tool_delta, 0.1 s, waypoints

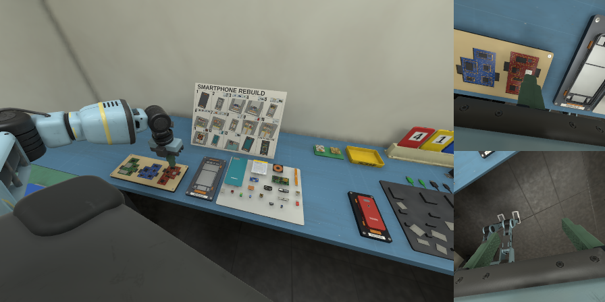R 459 239 -44, 0 100 0, 88 0 -48, 110. L -222 493 456, 0 100 0, 97 0 -26, 0. Base. Head 29 43. Camera 1381, 0 68 73, 100 0 0

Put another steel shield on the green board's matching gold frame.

R501500501500500500500 L500500500500500498500 B503494497 E499500
